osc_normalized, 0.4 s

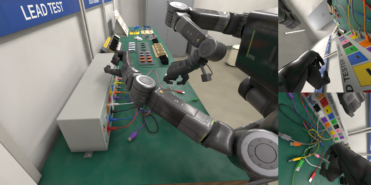R 389 -64 80, -9 -40 -91, 98 -21 0, 6, tips 18 32 106, 18 62 108, 6 43 74, -10 40 66, -22 39 60. L 676 -31 206, 89 -45 2, 45 87 -22, 10, tips 17 -29 106, 17 -65 108, 6 -43 75, -10 -40 66, -21 -39 60. Base. Camera 569 512 431, -2 -83 -56, -100 4 -2

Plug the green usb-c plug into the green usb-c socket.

[-0.145, 0.054, -0.041, 0.001, -0.004, -0.433, 0.88, 0.000, 0.000, 0.000, 0.000, 0.000, 0.000, 0.000, 0.000, 0.000, 0.000, 0.000, 0.000, 0.000, 0.000, 0.000, 0.000, 0.000, 0.000, 0.000, 0.000, 0.000, 0.80, 0.000, 0.000, 0.000, 0.000, 0.000, 0.000, 0.000, 0.000, 0.000, 0.000, 0.000, 0.000, 0.000, 0.000, 0.000, 0.000, 0.000, 0.000]
